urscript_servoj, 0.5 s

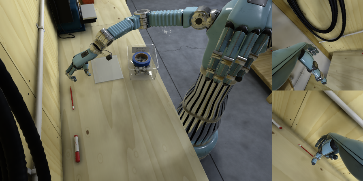R joints 12 75 2 81 47 -59 38, 512 -626 1045, -2 2 -100, 80 -61 -3, 60, tips 16 51 128, 26 127 127, 7 127 127, -9 63 71, -21 61 63. L joints 125 21 -30 38 42 -103 32, 598 -24 1518, 0 0 -100, -100 0 0, 108, tips 16 -23 126, 25 -155 127, 6 -155 127, -11 -156 122, -28 -156 103. Torso joints 472. Camera 998 -27 1827, -55 -30 -78, -50 87 1
servoj([0.2078, 1.3103, 0.0268, 1.4220, 0.8274, -1.0364, 0.6574]) # right
rq_move(113) # right
set_thumb([0.016, 0.051, 0.128]) # right
set_index([0.026, 0.127, 0.127]) # right
set_middle([0.007, 0.127, 0.127]) # right
set_ring([-0.009, 0.063, 0.071]) # right
set_little([-0.021, 0.061, 0.063]) # right
servoj([2.1829, 0.3593, -0.5283, 0.6594, 0.7316, -1.7920, 0.5562]) # left
rq_move(0) # left
set_thumb([0.016, -0.023, 0.126]) # left
set_index([0.025, -0.155, 0.127]) # left
set_middle([0.006, -0.155, 0.127]) # left
set_ring([-0.011, -0.156, 0.122]) # left
set_little([-0.028, -0.156, 0.103]) # left
set_torso([0.472])

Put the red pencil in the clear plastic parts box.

servoj([0.4749, 1.0937, -0.1613, 1.0224, 0.6239, -0.8768, 0.6333]) # right
set_thumb([0.016, 0.050, 0.128]) # right
set_index([0.026, 0.127, 0.128]) # right
set_middle([0.007, 0.127, 0.128]) # right
set_little([-0.020, 0.061, 0.063]) # right
servoj([2.1855, 0.3581, -0.5279, 0.6523, 0.7326, -1.7911, 0.5532]) # left
